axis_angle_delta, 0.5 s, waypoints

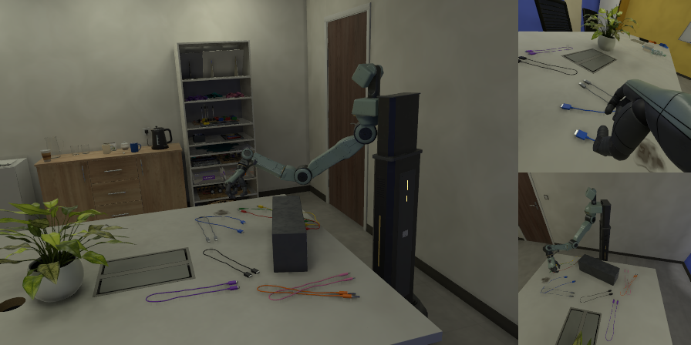R 502 554 882, -35 5 -93, 13 99 0, 15, tips 22 32 129, 23 81 130, 8 52 89, -13 48 79. Base. Camera -1241 1668 1574, 78 -57 -26, -60 -80 -5

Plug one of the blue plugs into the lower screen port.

position: -0.1 0.0 -8.7; gripper: 1.5; thumb: 0.0 0.0 0.0; index: 0.0 0.0 0.0; middle: 0.0 0.0 0.0; ring: 0.0 0.0 0.0
base: 0.0 0.0 0.0
